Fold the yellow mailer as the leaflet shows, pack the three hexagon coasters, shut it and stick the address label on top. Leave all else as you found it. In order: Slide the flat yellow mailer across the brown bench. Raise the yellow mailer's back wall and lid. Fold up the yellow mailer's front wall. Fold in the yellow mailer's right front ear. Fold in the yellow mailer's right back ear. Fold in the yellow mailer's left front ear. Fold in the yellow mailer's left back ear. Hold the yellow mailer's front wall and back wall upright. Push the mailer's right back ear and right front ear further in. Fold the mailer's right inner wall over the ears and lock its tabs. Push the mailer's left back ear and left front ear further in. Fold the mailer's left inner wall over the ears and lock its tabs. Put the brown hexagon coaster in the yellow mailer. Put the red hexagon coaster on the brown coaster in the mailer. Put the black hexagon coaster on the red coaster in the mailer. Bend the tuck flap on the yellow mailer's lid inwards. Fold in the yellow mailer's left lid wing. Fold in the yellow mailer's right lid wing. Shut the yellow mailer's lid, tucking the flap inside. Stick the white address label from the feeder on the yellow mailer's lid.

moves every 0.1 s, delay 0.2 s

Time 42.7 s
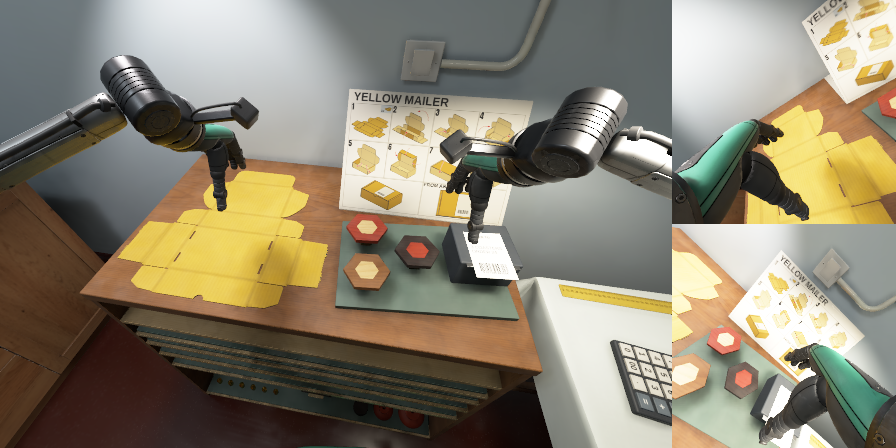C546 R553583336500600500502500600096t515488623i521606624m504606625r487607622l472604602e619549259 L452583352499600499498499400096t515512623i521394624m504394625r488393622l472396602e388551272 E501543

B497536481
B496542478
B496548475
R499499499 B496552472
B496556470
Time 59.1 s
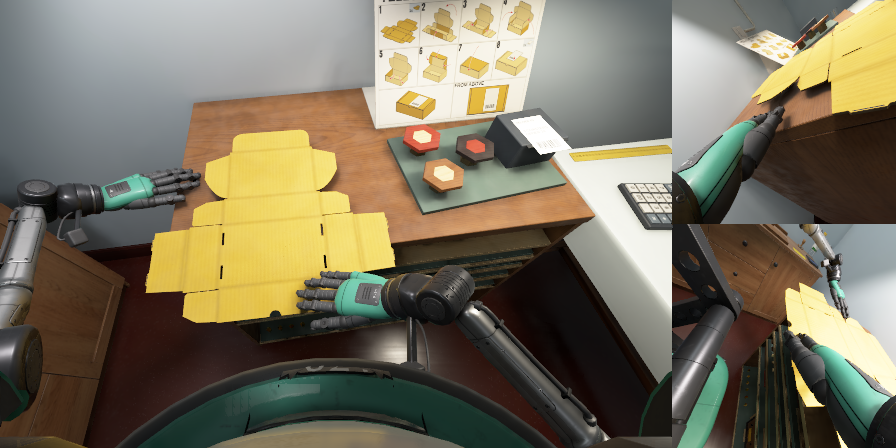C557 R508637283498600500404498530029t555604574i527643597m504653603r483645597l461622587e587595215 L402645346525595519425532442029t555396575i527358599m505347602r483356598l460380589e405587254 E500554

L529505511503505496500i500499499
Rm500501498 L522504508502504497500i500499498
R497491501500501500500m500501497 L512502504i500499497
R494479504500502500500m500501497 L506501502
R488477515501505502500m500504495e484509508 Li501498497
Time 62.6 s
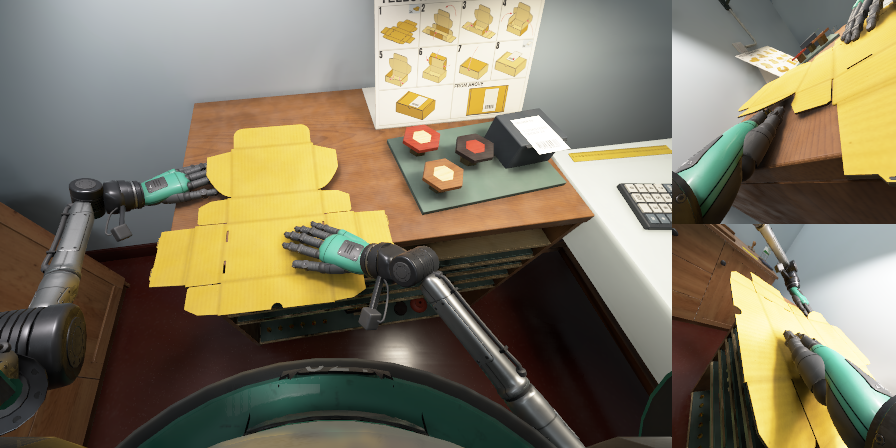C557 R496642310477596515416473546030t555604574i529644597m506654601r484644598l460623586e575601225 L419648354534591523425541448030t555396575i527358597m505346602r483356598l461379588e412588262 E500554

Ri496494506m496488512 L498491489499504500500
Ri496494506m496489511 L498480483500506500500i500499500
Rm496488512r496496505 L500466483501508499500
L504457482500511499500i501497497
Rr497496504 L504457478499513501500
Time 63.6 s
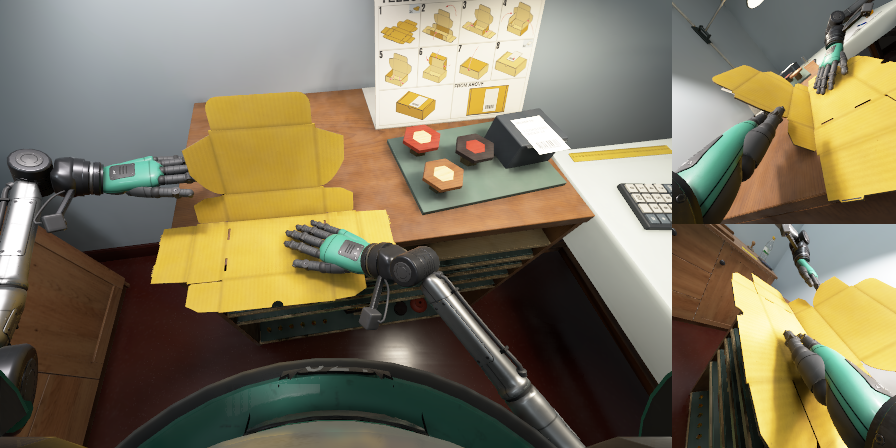C557 R496642311477596515416472547030t555604574i526643597m503654601r481644599l460624584e575601225 L419624337534593513412537469029t555396575i524358598m505346602r483356598l461379588e404588249 E500554

Ri499495505m499487513r499497503 L504511466498515507500i505497496
Ri499495505r499497503 L503511481498512506500
L499498512
Rr500497503 L496489539500501501500t499499499i505499498
Rm499486514 L492492551500497500500
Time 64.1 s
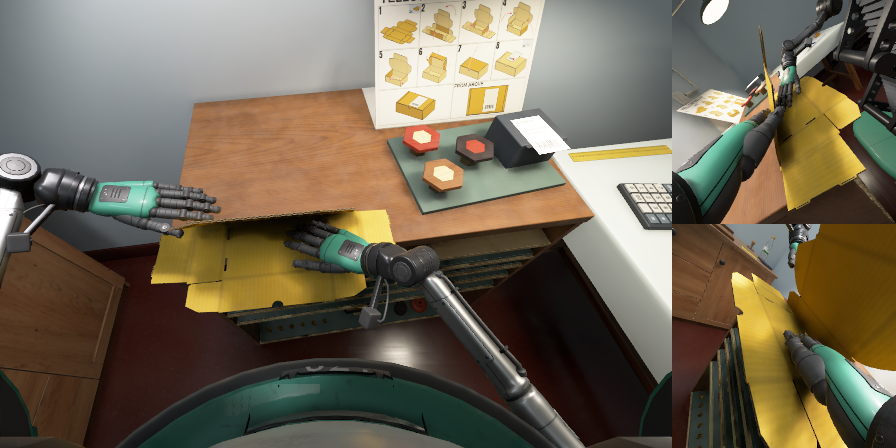C557 R496642311477596515416473547030t555604574i526643597m504654601r481644598l460624584e575601225 L420624319525597503404525490032t556397575i526354594m505346602r483356598l461379588e399587240 E500554

Ri499495505 L487503548500494501500i502501501
L475512541500494502500i500502502
Rm499485514 L464513528500495503500i499503503
L455503508501499504500i498503504
R501507494i499495506 L456494488501502505500i497502503
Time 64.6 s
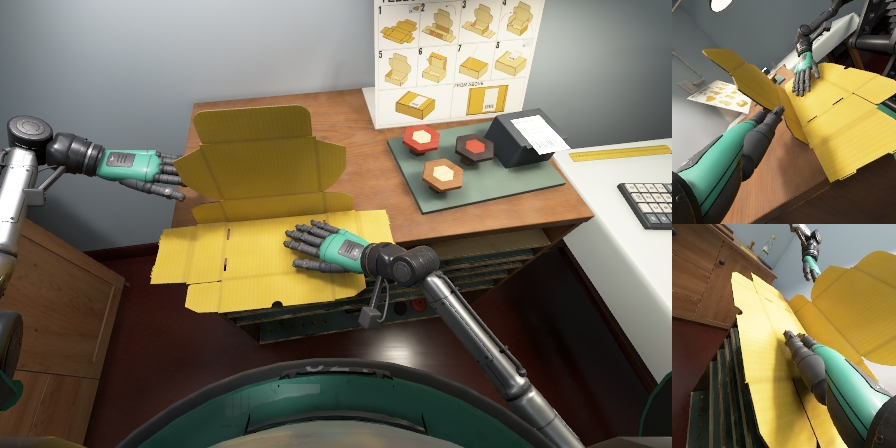C557 R496642311477596515416473547030t555604574i527643597m504654601r482645598l460624584e574601225 L415624339524597502404524486031t555396574i530354593m505346602r483356598l461379588e401581260 E500554

R494498483495503494500m498485514 L469493469500504504500
R489488478495505495500m499485514r500498502 L486498457499504503500
R492483483 L502501449
R503483487i501501498m503489509r501502498 L511502446500501501500
R520487479499500498500i501504495m503492506r501503497 L517507447500499500500
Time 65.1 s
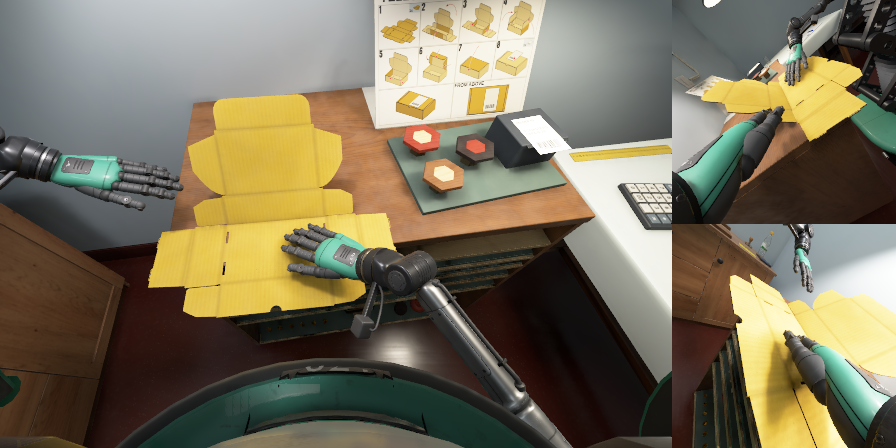C557 R493638305480597513418476552024t555604574i526639602m501646610r481642600l460624584e571601218 L397623328518598502402518490029t555396574i527357597m505346602r483356598l461379588e393579249 E500554

R531492467500500500500m502509493e529483465 L523512454499498500500
R533497459501500501500i501503497m501514487 L532517468499498499500
R528500455501500502500m500513488 L540518483
R521503452m500507493 L547517499
R516506452500500502500 L551515509
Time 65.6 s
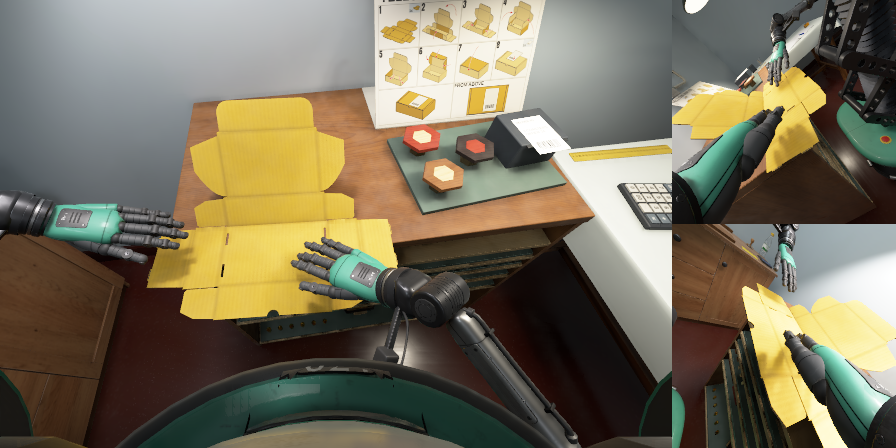C557 R503633293480597513418476552026t555604574i527643597m504647609r482645597l460624584e581595207 L407627307517599503402517488029t555396574i527357597m505346602r483356598l461379588e395584228 E500554

R511510456e520465468 L553514512
R508512463501500501500e513471476 L551514510
R504511469e509478484 L547514508
R503508476e507484489 L537515506
R501504488e503492495 L520518504
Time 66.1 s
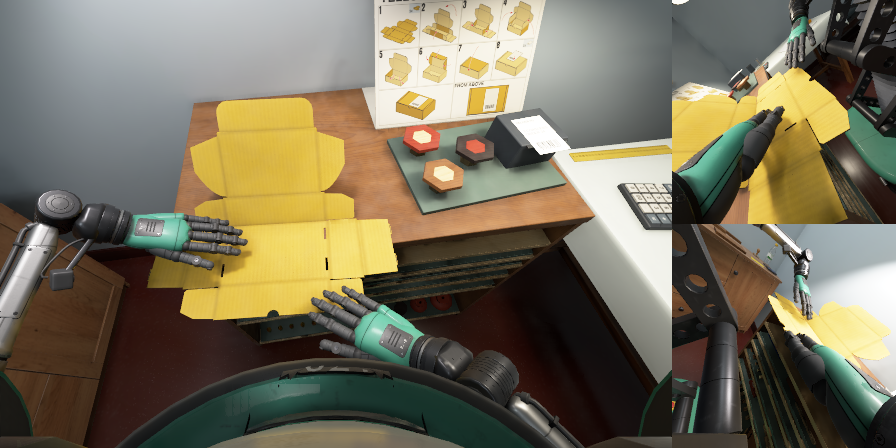C557 R511637270477596515419473552030t555604574i527643597m504654602r483645597l460624584e594577189 L433635309517599502402517488029t555396574i527357597m505346602r483356598l461379588e403590227 E500554

Re501498499 L506522502
L500523501
L499524499500499501500m499503503
L500519499i500503503m499505506
R501500501500500501500 Li499506507m498508510r499504505l499499498
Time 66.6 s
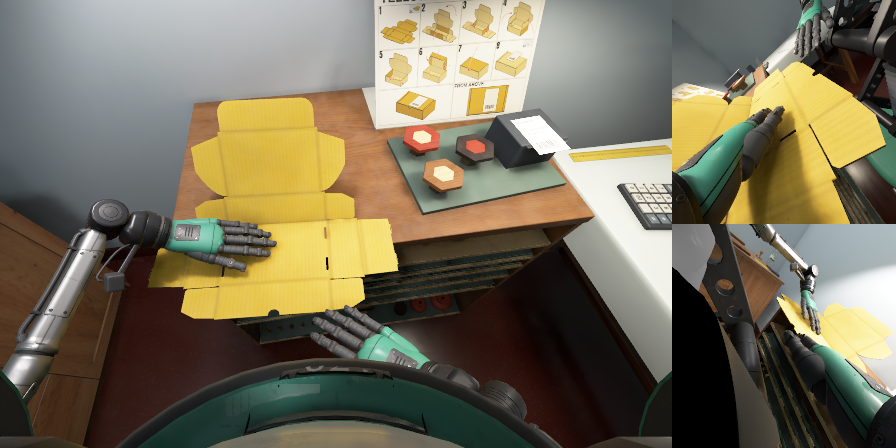C557 R511639264477596515419473552030t555604574i527643597m504654602r483645597l460624584e596573187 L443643312520598503403520488033t555396574i527354593m505342596r483352594l461379588e408594230 E500554

Li500507509m498509512r499506508l500502502
L500512499i499508510m498510513r499507509l499499498
R497505500 Li499508511m498511514r499506507l499499498
R492518495 Li499509511r499506508l499499497
R486525498 Li500509511m498509512r499507509l499499497
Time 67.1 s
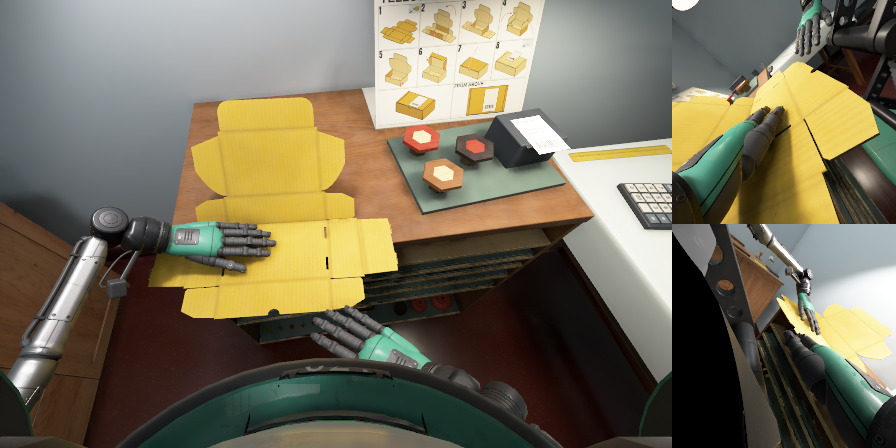C557 R511639264477596515419472552030t555604574i527643597m504654602r483645597l460624584e597573188 L443645312524597506404525488034t555396574i527352591m505341594r483351593l461378587e409594229 E500554

R479517513500501500500e472524502 Li500508510m498511513r499508509l499499497
R479502523e470524503 Li500509511m498512514l499499496
R487488516l499500500 Li500510511m497513514l499498495
R496478506l499500499 Li500510512m497513515r499509509l500499497
R499471506 Li500511512m498514515r499510511l501500501
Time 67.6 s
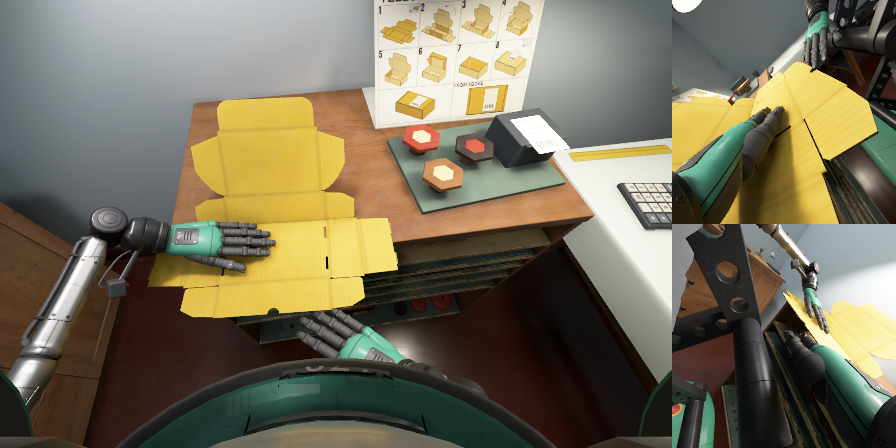C557 R503646268477596515419472552030t555604574i527643597m504654602r483645597l461623586e586581188 L443645312525597506404526488034t555396574i527353592m504342596r482352594l460377585e409594230 E500554

R499469513l500501498 Li500512513m498515516r499510510l501500501
R498471520l500503496 Li500513514m498516516l501501503
R498476527l499505494 Lm498517517r500510510l500500501
R497483531l498506493 Li501513513m498518517l500501501
R497491534r499501499l498506493e489521523 Li501513513r500510510l500500499
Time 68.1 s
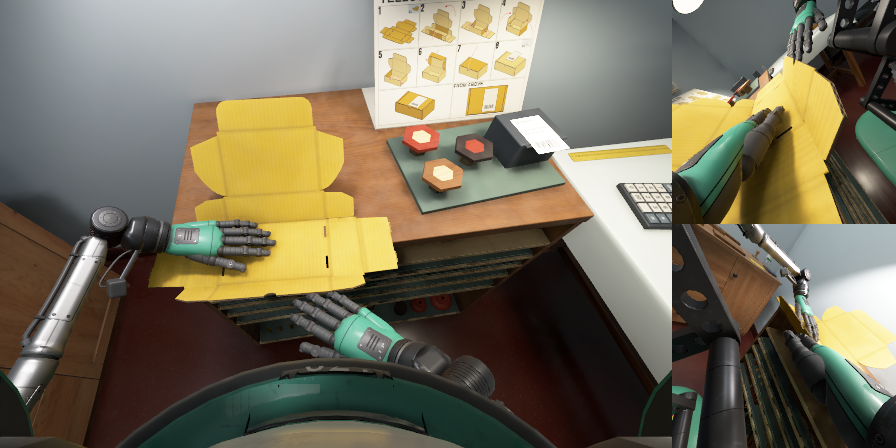C557 R502634272477596515419473553030t555604574i527643597m504654602r483644598l461618590e584582188 L443644312526596506404526488032t555396574i526354594m504343598r482354596l460376584e409594230 E500554

R497499534 Li501514513m499518517r500510510
R500504526500500500500l497504495 Lr501510511l499498498
R510503505l498501499 Lm499518517r501510511
R521501486l500499502 Li501513513r501509510
R531501476499501499500r496500499l500500501 Ll500499498
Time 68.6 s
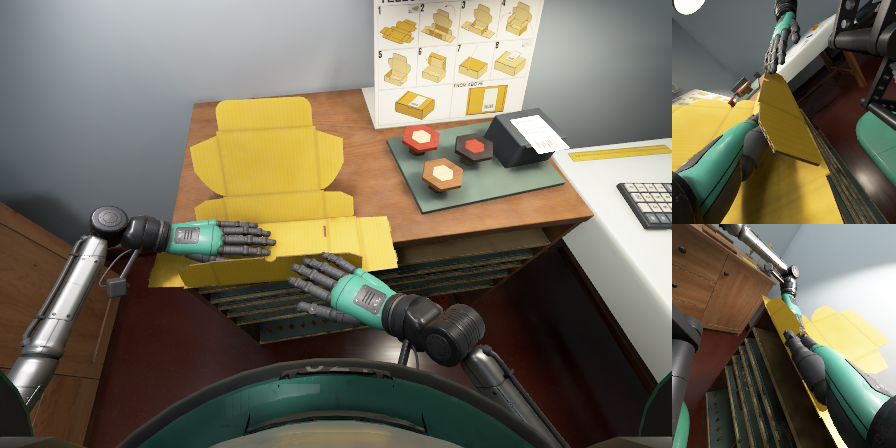C557 R501630286477596515419472552030t555604574i527643597m504654602r485644598l460625582e580592199 L443644313526596506404527488030t555396574i526356596m504345600r482355597l461378587e409594230 E500554

R537504475498503498500r496500500l500498502e530464476 Lm498519517r500508508
R540507479497505497500l500498502e526462477 Li500514513m498519518l500501500
R539507486496506495500r498500500l500498502e518468481 Ll500501501
R535503498495508494500 Lm498519518r500509508
R526500509495507494500r501500500 Lm498520518
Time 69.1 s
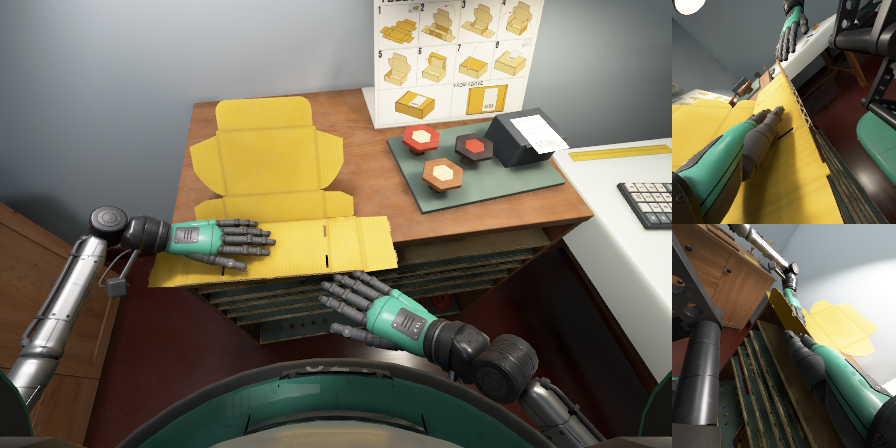C557 R517631276479597515420474555030t555604574i527643597m504654602r481645597l460623584e594577189 L443644313526596506404527488030t555396574i527356596m504345600r482355598l460377584e409594230 E500554

R512498520496503495500
R501498528498499497500 Li501514513m499521519
R497498530498497498500r501500500 Lr501509509
R497498529498495498500m499501498 Lr501508508
R497497526499492499500m499501498
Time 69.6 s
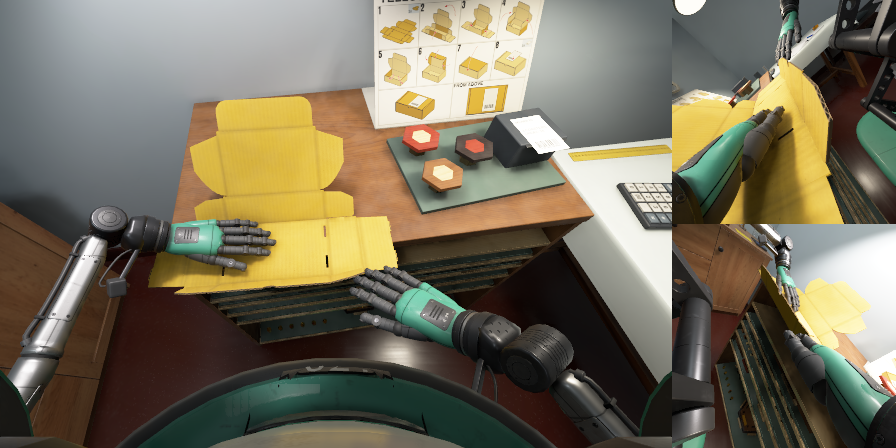C557 R527631281487599510423484562029t555604574i527643597m505653603r482645597l460623585e595577191 L444644313526596506404527488030t555396574i527357597m504346601r482356598l460377585e409594230 E500554

R497498523500489500500m499501498e508512534 Lm498522519
R498498521500488500500
R497497520499488500500
R495497518499486500500m499501499
R493496515499484499500
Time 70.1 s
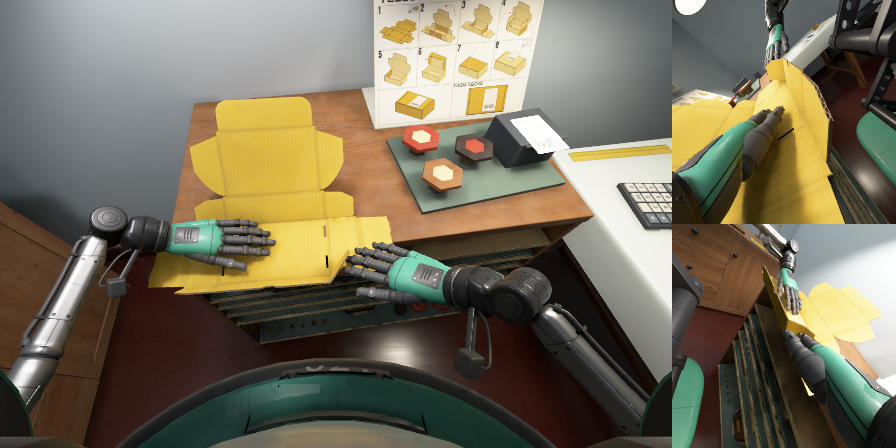C557 R526630292488599507414486549029t555604574i527643597m505652603r483645597l460623585e598585209 L443644313526596506404527488030t555396574i527357597m505346601r482356598l460377585e409594230 E500554

R492496513500483499500 Li500513513m498523519
R491497515500484499500m500501498 Lr500507508
R489499518499486499500m501502498
R486499522499487499500m501501499 Lm498523519r500506507
R485500523499488499500m501500500 Li501512512
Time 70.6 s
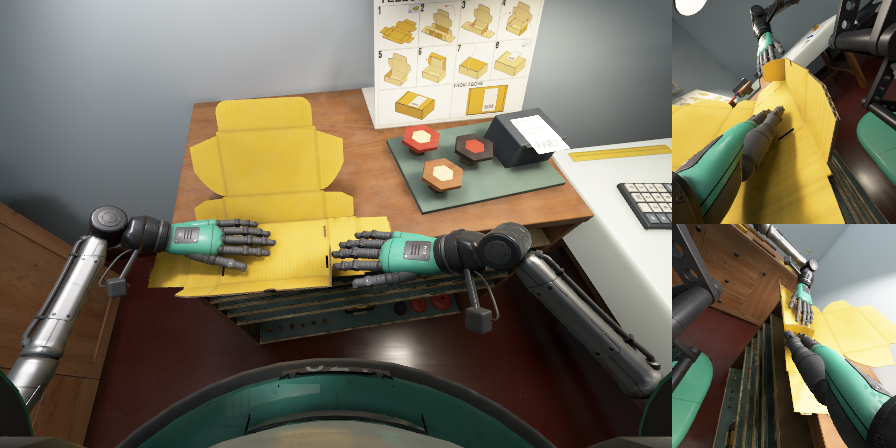C557 R524628299488599504404488524029t555604574i527643597m503653602r483645597l460623585e600588227 L444644313526596506404527488029t555396574i527357597m504346601r482356599l460377585e409594230 E500554

R487500520500490499500m501501499
R493500512500494499500m500501500 Li500513512m498523520r500505505
R497500505500498500500 Li500514513
Rm500499501 Lr500504504
Rm500500499 Li500513512m498524520r500506505
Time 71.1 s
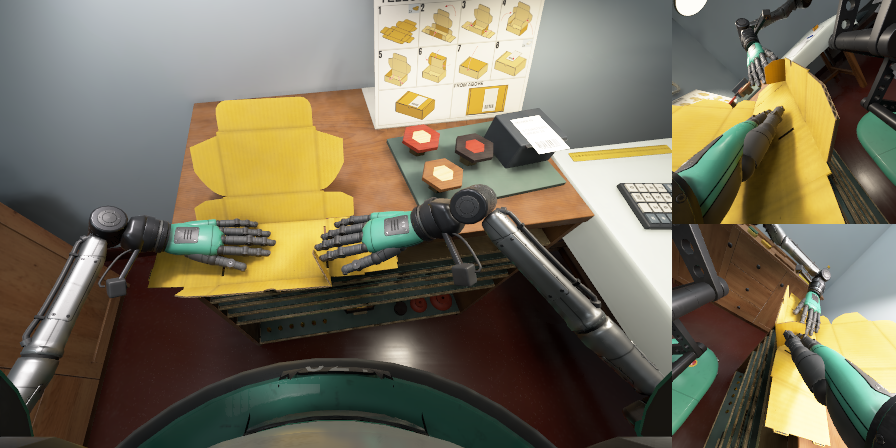C557 R518628308490599501401490505030t555604574i527643597m504655601r483645597l460623585e594592242 L444644313527596506404527488030t555396574i527356597m504346601r482356599l460377585e409594229 E500554

Ri499501499m500500499
Rm500499500 Li501512511
R499501503m500499501 Lr501506506
Ri500501499 Lm498525520r501505505
hold
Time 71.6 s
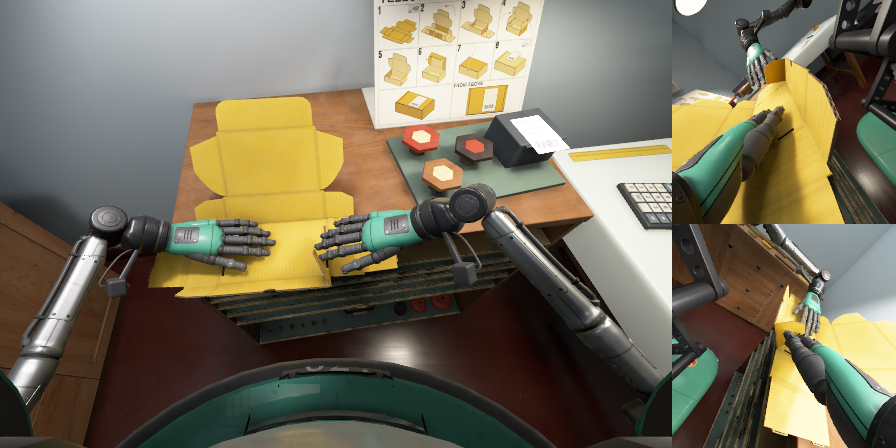C557 R518628308489599501401489505030t555604574i526643597m504654601r483645597l460623585e594592242 L444644313527596506404527488030t555396574i527357597m504346601r482356598l460377585e409594230 E500554

hold
R511495506499501498500i501501499
R524490511499502495500 Lm498525521r500504505
R536490518499502491500i501501498
R539495522499503487500i500499501 Lr501505506
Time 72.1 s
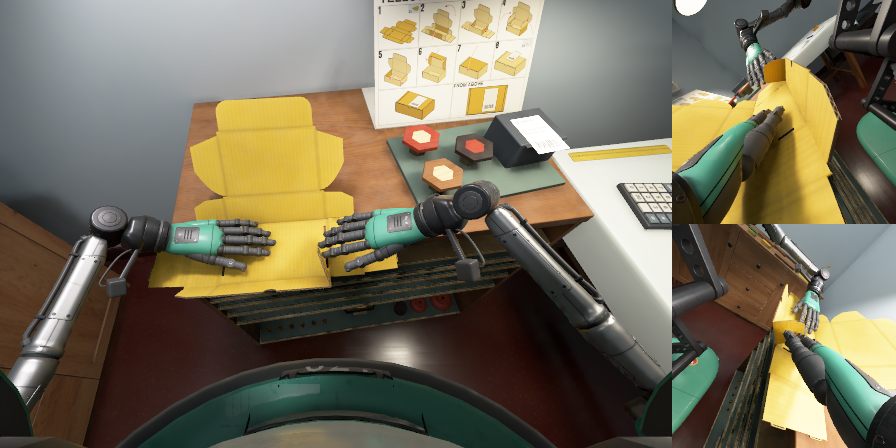C557 R521627310491600500401491506030t555604574i527645596m504653602r483645597l460623585e595591243 L444644313527596506404527488030t555396574i527357597m504346601r482356598l460377585e409594230 E500554

R534501525499503485500 Lr501505505
R524507524498503486500 Lm498526521
R511513517499502491500 L496516498r500504505
R503517507 L496515498i500512511r500504504
R499519502 L496514498m498526521
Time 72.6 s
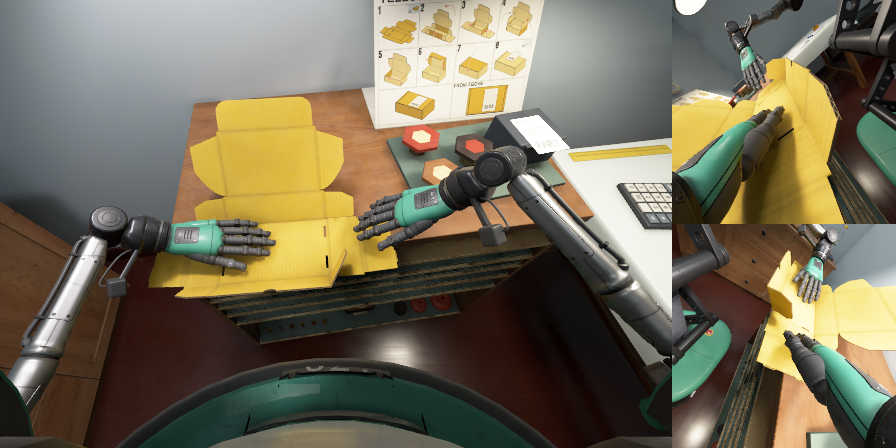C557 R538626320513599499401513511030t555604574i527644597m504653602r483645597l460623585e599586250 L444644313526596506404527488030t555396574i527357597m504346601r483356598l460377585e409594230 E500554

R499519501 L496513498m498526521r501506506
R499513507500498500500 L496513500496498510500m498526521r501503503
R499510512499497498500m499497505 L496514502496497510500
R498507519498496496500m498496506 L496515505496496509500i500511510
R497506522498497496500i499500500m496494507r499499501 L497515507496495509500r500501502
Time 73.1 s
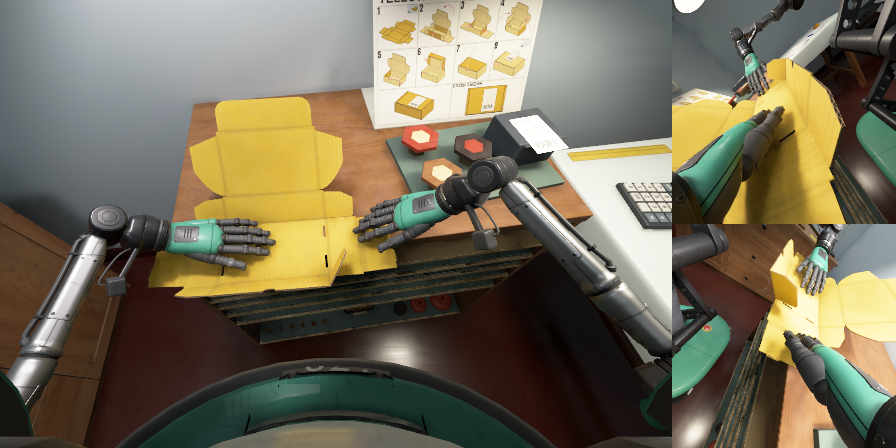C557 R538632323510599500401510509032t555604574i527644596m507658596r483645597l460623585e597587252 L443643313525597506404526487028t555396574i528358598m505347603r483357599l460377585e408594230 E500554

R498506522499497496500m495493509 L497515508496495509500i498510509r498501501
R499506519499498495500m495493509r498499501 L497515507496495510500i497510509
R500506513m494494508 L497515505m494524520r499505505
Rm493493509r498499502 Li496509509m493524519r498500499
Ri499499501m493492510r498498502 L497516503495497510500i495509509
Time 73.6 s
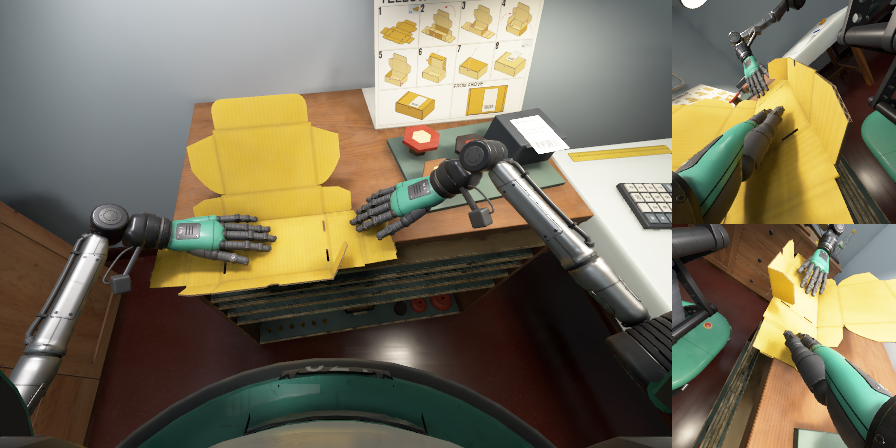C557 R538632331510599501401510502033t555604574i527645596m509658596r483646596l460623585e594587259 L444643315526596507405526483027t555396574i530359599m508348603r484357601l460377585e410595231 E500554

R501506504499502496500m492491510r498498502 Li495508508m492523518r497499497
Rm491491511r498500500 Li494507507m491522518r497499497
R501507504i500498501m491490511r498498502 Li494506506r497499497
R501504505m490489512r499498502 Li493506506m491522517r498499496
R502492508498501496500i500498502m490486514r500499501 Li494506506m491522518r499499496
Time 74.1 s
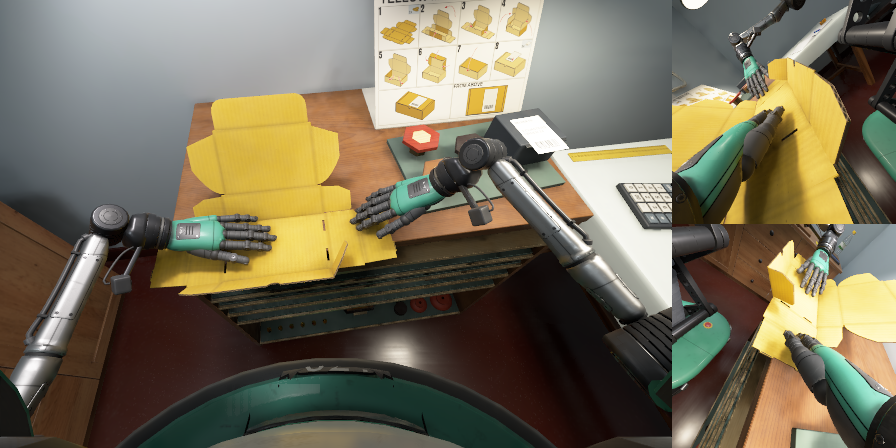C557 R538632331510599501401510502032t555604574i526644596m509658596r482646597l460623585e593587260 L444643315526596508405527483028t555396574i529358599m507348603r482357600l460377585e410595231 E500554

R503480514499499498500m489487513r500499501 Li495506506m492522518r500499496
R502479531499497501500i500500501m493489511r501500500 Li495506506
R500487547499494503500i500501499m501501500 Lr501501502
R495501555499495502500m506507494r501501499 Lr501501503
R489511552500497501500m507508492 Lr501502503
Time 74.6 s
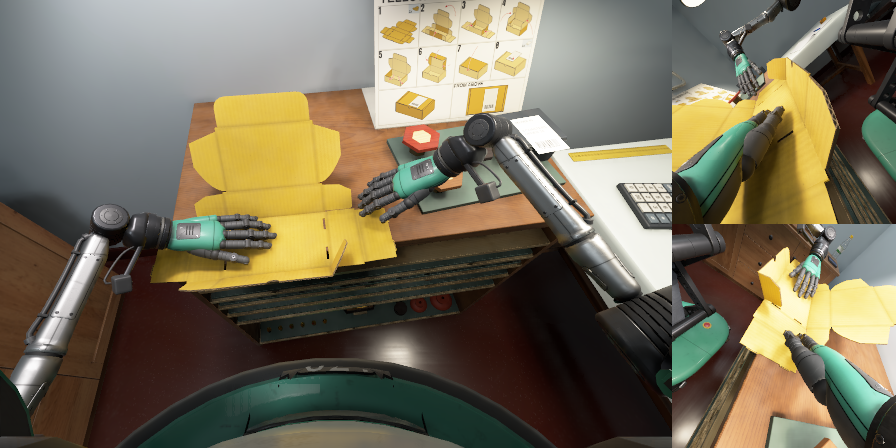C557 R539625339509600500400509498024t555604574i526642598m497644611r481644598l460623585e592585265 L444643315525596507405526483029t555396574i525357597m503346602r481355595l460377585e410595230 E500554

R476513532m504506494 Li497506506r501500501
R468508509m502503497 Li498506506r501501501
R477502483i500499501
R492497467 Lm495524519r501500501
R501496460i502500501 Lr501499500
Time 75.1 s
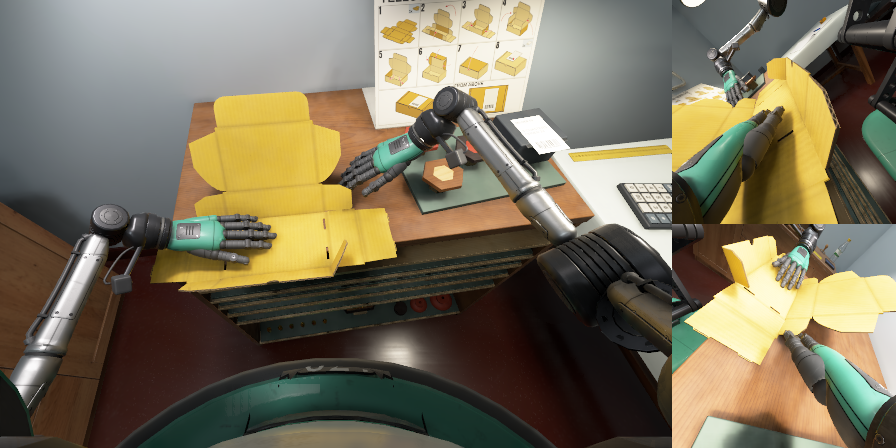C557 R529628354507600500400507494029t555604574i526643597m504653602r482645598l460623585e577580281 L444643315525596507405526483029t555396574i525357597m503346601r482356598l460377585e410595230 E500554

R500496462i502500501 L498513501i499506507r501500501
R495496467i502501499 Lr500499500
R489496471499501500500 Lr500499499
R486494475499503500500 Li499505506m495524519
R484492479499504501500m501501498e500508486 Li499505505r499499498
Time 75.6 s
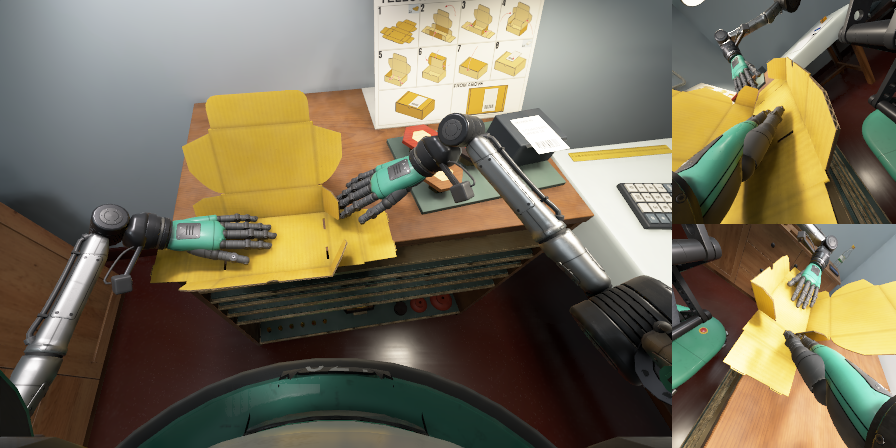C557 R527626334507600501400507495029t555604574i527642598m504653603r482645598l460623585e586586268 L444643315525597507405526483029t555396574i526357597m504346601r483354597l460377585e410595230 E500554

R480493487 Li499505505m495524520
R478494493499501500500 Lm495525520
R490487498499500496500i499500500 Li499506506r500500499
R503477498499500493500m501501499
R495471494500498490500 Lm495525521
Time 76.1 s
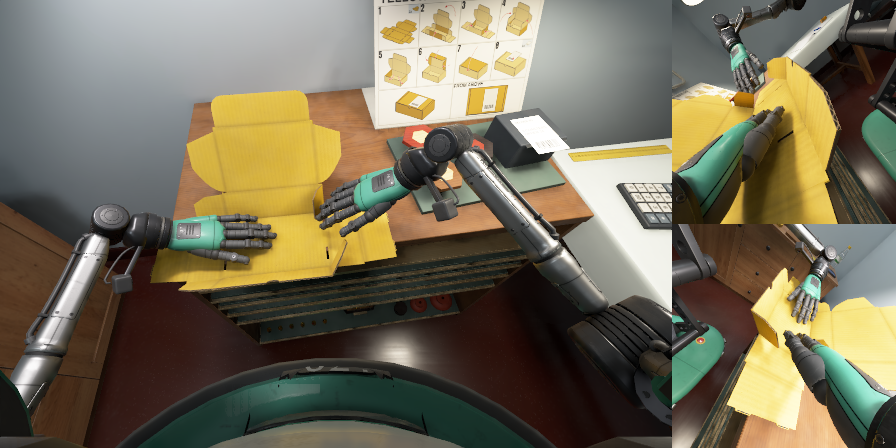C557 R518622325507600500400507499029t555604574i527643597m504653602r482645598l460623585e586589263 L444644315525597507405526482030t555396574i526356597m504346601r482355598l460377585e410595230 E500554

R477475489500495489500 Lm495525521
R461494489500494491500m500500501 Li499505506
R458516492500496495500 Lr499499498
R467531495499498498500 Lr499499497
R480536498m499500500 Li499505505r499499497
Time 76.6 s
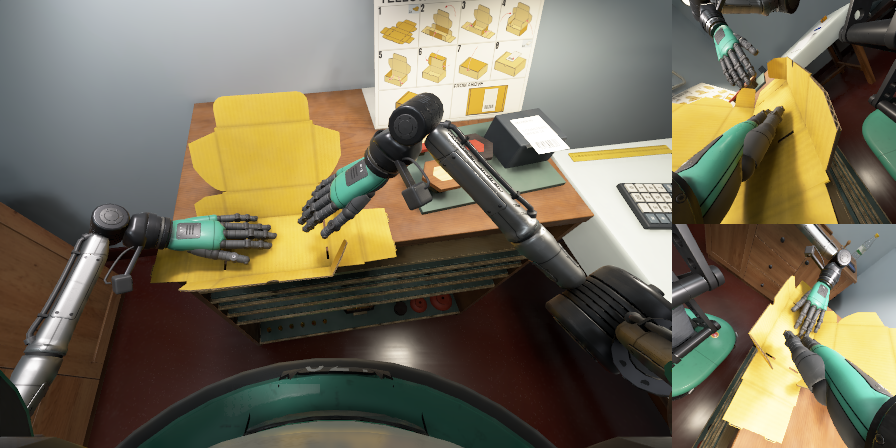C557 R507615320524597502403524493030t555604574i526643597m505654602r482645598l460623585e578587272 L444643315525597507405526482030t555396574i527356597m504346601r483355598l460377585e410595230 E500554

R491532500m499501499 Li500504504r499499497
R496524501 Lr499498496
R499520502 Li499505505r499497494
R500518502m500501499 Lm495526521r499497493
R501514501500500499500m500498502 Lr499496493
